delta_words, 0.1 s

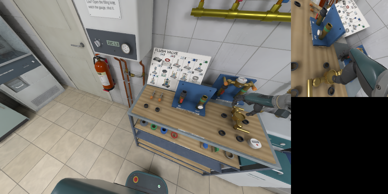R 538 456 310, 7 99 8, -43 -4 90, 61, tips 15 9 124, 24 85 125, 6 85 125, -10 40 66, -21 40 59. Base. Camera 1448, 0 75 66, 100 0 0

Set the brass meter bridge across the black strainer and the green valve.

R right 23 down 13 near 9 tipnear 4 cw 5 tipleft 3 open 4t500497500i500502500m500502500r500500500l500499501 B500500500
